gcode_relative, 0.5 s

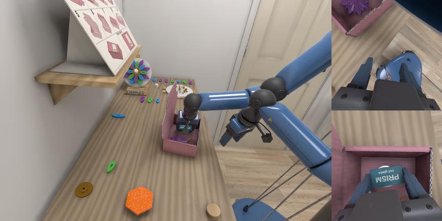R 603 -102 37, 14 -42 -90, -95 -32 0, 69. L 395 5 117, 21 -19 -96, -68 -74 0, 62. Base. Camera 472 617 576, 27 -80 -53, -93 -36 7

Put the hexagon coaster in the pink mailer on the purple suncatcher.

T1 G91 G1 X0.4 Y0.4 Z17.5 A0.0 B0.0 C0.0 S84.2
